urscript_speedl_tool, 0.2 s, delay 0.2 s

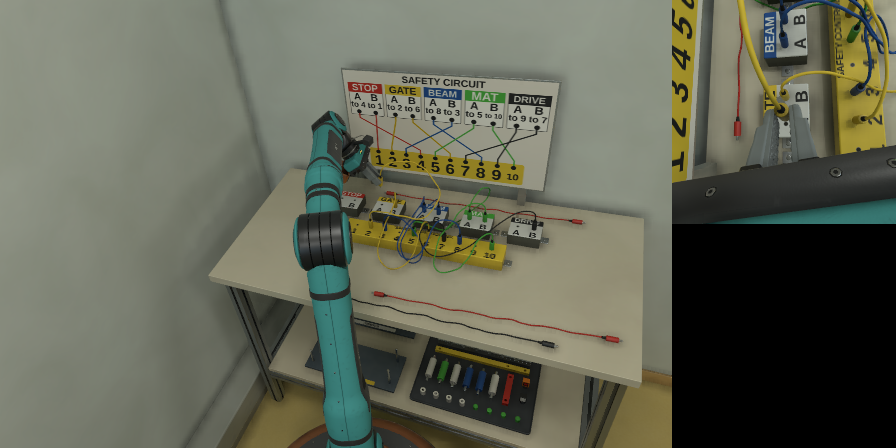R -7 999 1333, 56 81 -13, -23 -1 -97, 13. Base. Camera 1150, -9 66 75, 99 14 0

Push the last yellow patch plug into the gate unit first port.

speedl(in_tool([-0.032, 0.000, 0.040, 0.01, 0.02, -0.03]), a=5)
rq_move(255)
set_base([0.000, 0.000, 0.00])
